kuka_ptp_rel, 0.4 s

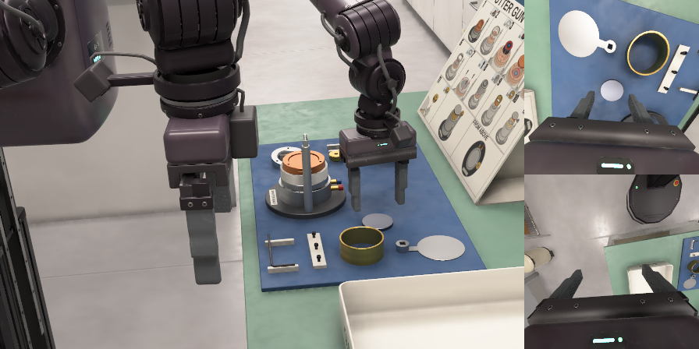R joints 15 136 -16 115 -71 41 109, 336 -467 314, 0 0 -100, 0 100 0, 110. L joints 96 13 -118 78 -65 11 -101, 526 61 55, 0 0 -100, -97 -23 0, 62. Torso joints 788. Base. Camera 426 -1080 672, -6 89 -44, 100 4 -7

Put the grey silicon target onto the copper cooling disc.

L: PTP_REL {A1 -1.78, A2 -0.58, A3 -0.76, A4 -1.24, A5 1.33, A6 -0.92, A7 -0.35}
